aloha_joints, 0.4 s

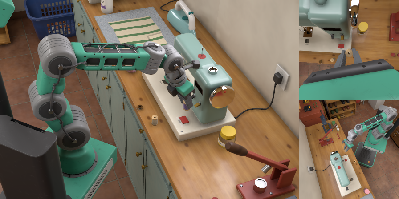R joints 46 -21 25 107 -8 47 -10, 394 -293 220, 31 -19 -93, -49 -87 1, 25. Torso joints 537. Camera -733 -633 1302, 68 29 -68, 42 -91 2
[0.800, -0.365, 0.445, 1.867, -0.138, 0.828, -0.169, 0.23, 0.537]

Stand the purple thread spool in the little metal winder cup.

[0.704, -0.302, 0.347, 1.683, -0.101, 0.962, -0.046, 0.17, 0.537]
